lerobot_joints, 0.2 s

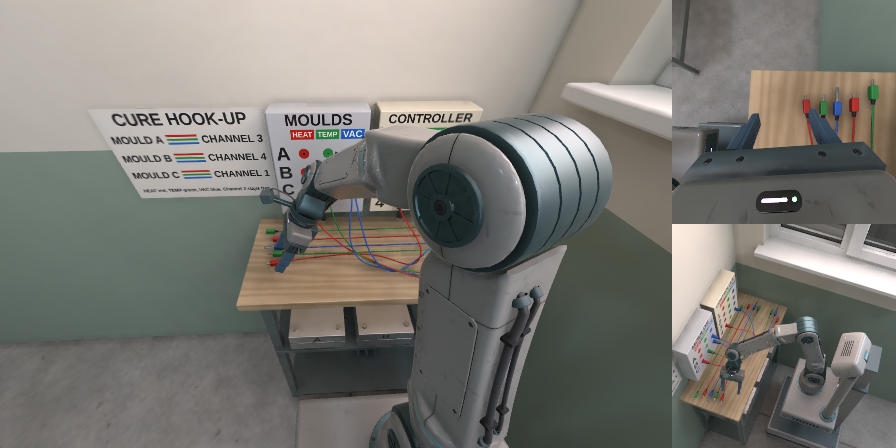R joints -8 9 14 115 34 53 -94, 426 258 83, -6 49 -87, 99 11 -1, 70. Torso joints 319. Base. Camera 8 146 539, 76 -4 -65, -6 -100 0
{"j1.pos": -8.4, "j2.pos": 9.0, "j3.pos": 14.1, "j4.pos": 114.8, "j5.pos": 33.7, "j6.pos": 53.4, "j7.pos": -93.7, "grip.pos": 63, "t1.pos": 319.0, "forward.pos": 0.0, "left.pos": 0.0, "turn_left.pos": 0.0}

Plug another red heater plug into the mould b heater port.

{"j1.pos": -7.9, "j2.pos": 10.9, "j3.pos": 14.4, "j4.pos": 116.2, "j5.pos": 35.0, "j6.pos": 51.5, "j7.pos": -97.7, "grip.pos": 63, "t1.pos": 319.1, "forward.pos": 0.2, "left.pos": 0.0, "turn_left.pos": 0.0}
